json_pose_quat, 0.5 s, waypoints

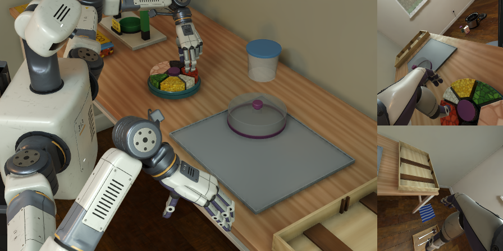R 437 -332 334, 0 0 -100, 100 0 0, 96, tips 15 -12 123, 21 106 124, 4 106 125, -13 107 122, -28 104 102. L 315 618 110, 1 -2 -100, -43 90 -2, 58, tips 15 -10 124, 24 -83 125, 6 -82 125, -10 -40 66, -22 -39 59. Base. Camera 507 -1153 1156, -8 80 -59, 100 10 -1
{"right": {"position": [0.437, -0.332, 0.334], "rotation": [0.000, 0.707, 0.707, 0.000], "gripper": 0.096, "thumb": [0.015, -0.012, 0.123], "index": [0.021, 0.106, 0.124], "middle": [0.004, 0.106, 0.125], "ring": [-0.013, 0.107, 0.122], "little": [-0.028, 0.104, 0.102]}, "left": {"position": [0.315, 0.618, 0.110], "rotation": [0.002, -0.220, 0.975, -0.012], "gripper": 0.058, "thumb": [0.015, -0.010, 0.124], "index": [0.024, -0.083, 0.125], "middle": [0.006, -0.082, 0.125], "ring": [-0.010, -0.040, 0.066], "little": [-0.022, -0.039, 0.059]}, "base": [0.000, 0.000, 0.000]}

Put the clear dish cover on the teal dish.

{"left": {"position": [0.421, 0.544, 0.115], "rotation": [0.004, -0.220, 0.975, -0.008], "gripper": 0.049, "thumb": [0.015, -0.015, 0.125], "index": [0.024, -0.079, 0.125], "middle": [0.006, -0.079, 0.125], "little": [-0.021, -0.039, 0.060]}}
